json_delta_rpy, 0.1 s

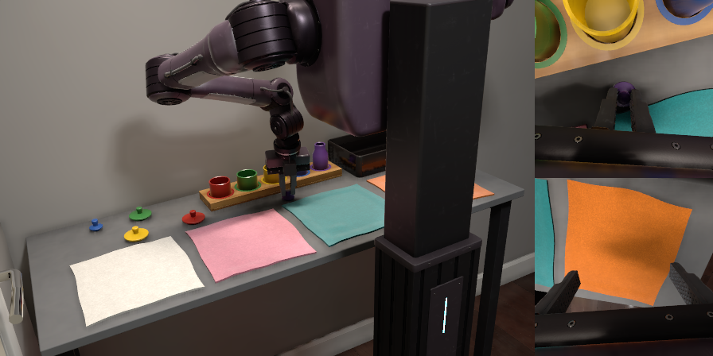R 260 -342 154, 0 5 -100, 22 -97 -5, 110. L 389 25 30, 19 -7 -98, -34 -94 0, 15. Base. Camera -757 625 646, 83 -39 -41, -45 -89 -7

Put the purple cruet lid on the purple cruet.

{"left": {"position": {"x": 0.2, "y": 0.7, "z": 0.7}, "rotation": {"roll": 0.1, "pitch": 0.2, "yaw": 0.0}, "grip": 0.11}}
